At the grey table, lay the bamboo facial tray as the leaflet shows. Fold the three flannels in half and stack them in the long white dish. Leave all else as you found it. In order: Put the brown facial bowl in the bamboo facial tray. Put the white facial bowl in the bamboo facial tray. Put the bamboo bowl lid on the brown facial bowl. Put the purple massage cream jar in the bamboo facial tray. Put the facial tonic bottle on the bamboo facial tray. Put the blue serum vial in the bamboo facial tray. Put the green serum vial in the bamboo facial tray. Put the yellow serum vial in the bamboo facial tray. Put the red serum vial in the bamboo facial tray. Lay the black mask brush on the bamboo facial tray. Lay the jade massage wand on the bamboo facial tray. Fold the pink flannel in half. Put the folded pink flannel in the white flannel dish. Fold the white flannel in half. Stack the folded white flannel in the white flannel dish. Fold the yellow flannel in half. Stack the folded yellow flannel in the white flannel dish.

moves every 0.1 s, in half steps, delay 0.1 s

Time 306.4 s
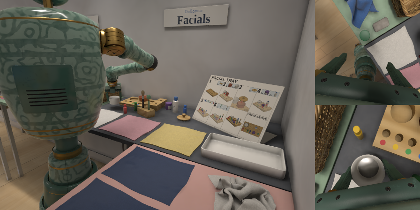C518 R420596579496595531599500512079e488525534 L356560522501600500596500527110e286499503

R543476555500494500500e516476498
R545484559500494500500e512480499
R545488559500494500500e506488499
R545492559502494500500e504492500
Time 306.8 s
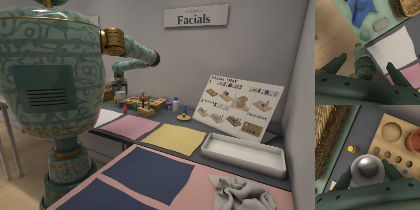C518 R430591591495595530599500517079e491521534 L356560522501600500596500527110e286499503

R545494557502494500500
R545496555500494500500
R545498557500494500500
R545504559502492500500
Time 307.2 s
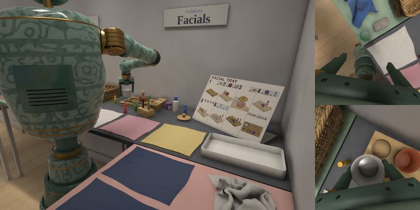C518 R438591603493595530598500521079e490520534 L356560522501600500596500527110e286499503

R543512555502492500500
R533524540
R521534526502498500500
R512532513
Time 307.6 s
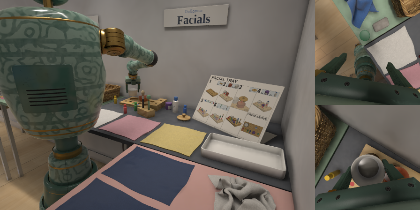C518 R448595615491595529597501526079e485524537 L356560522501600500596500527110e286499503

R502520504
R500510498
hold
hold
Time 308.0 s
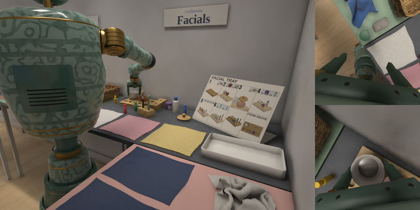C518 R449599617491595530596500527079e483525537 L356560522501600500596500527110e286499503

hold
hold
hold
R498496498
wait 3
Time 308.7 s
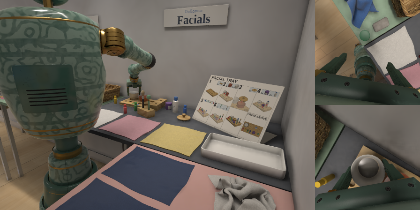C518 R448599616491595530596500526079e483525537 L356560522501600499596500527110e286499503

hold
R502502498
R502506498
R500506498
R498504498
R500504498
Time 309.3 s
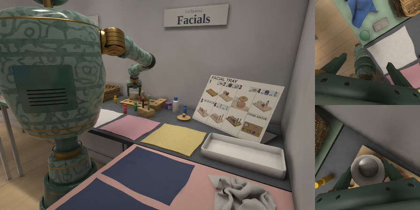C518 R448600616491595530596500526079e483526537 L356560522501600499596500527110e286499503

R500506500
R500506500
R500504498
R502504498
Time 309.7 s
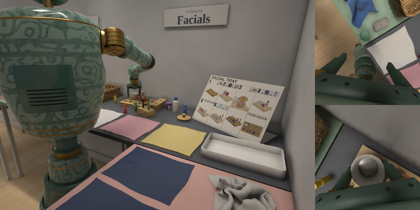C518 R448602616491595530596501526079e483527537 L356560522501600499596500527110e286499503

R502506500
R500508500
R500506498
R500504498
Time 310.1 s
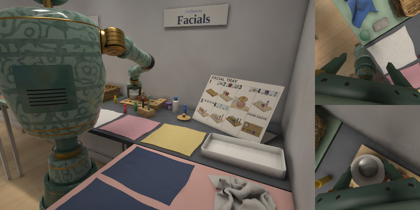C518 R448604616491595530596501527079e482527537 L356560522501600500596500527110e286499503

R500502500
R500502500
hold
R500500498
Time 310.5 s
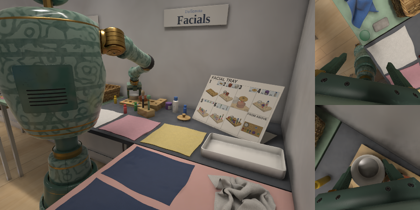C518 R449605616491595530596500526079e481528537 L356560522501600500596500527110e286499503

R500502498
R500504498
R500498500
hold
hold
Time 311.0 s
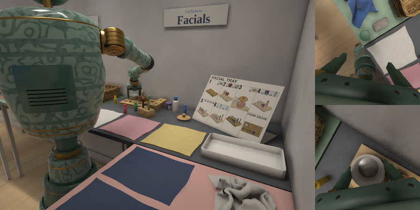C518 R448605616491595530596500526079e481528537 L356560522501600499596500527110e286499503

R500498498
hold
hold
R500500500500500500513
hold
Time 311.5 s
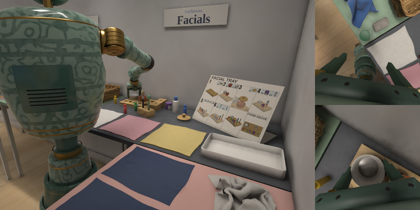C518 R448605616491595530596500526090e481528537 L356560522501600500596500527110e286499503

hold
R500498498
hold
hold
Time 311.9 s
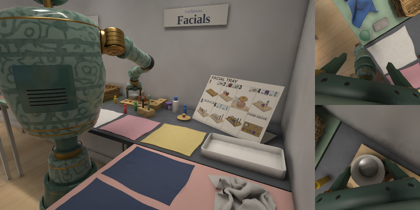C518 R448605616491595530596500527092e481528537 L356560522501600500596500527110e286499503

R500488500
R500476500
R502458498
R503440494
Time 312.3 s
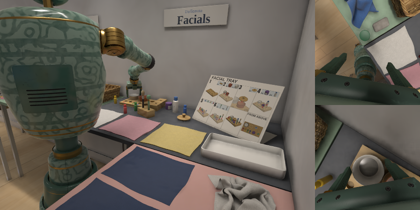C518 R449600616491595530596500526092e484526536 L356560522501600499596500527110e286499503

R510428485
R519424474
R533434458496510500500
R546448446496520500500
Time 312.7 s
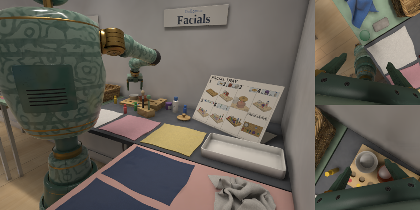C518 R453584611492595530597500523092e494518532 L356560522501600499596500527110e286499503

R551462438496526500500
R554470433494530501500
R556478433494530503500
R560482430494530503495
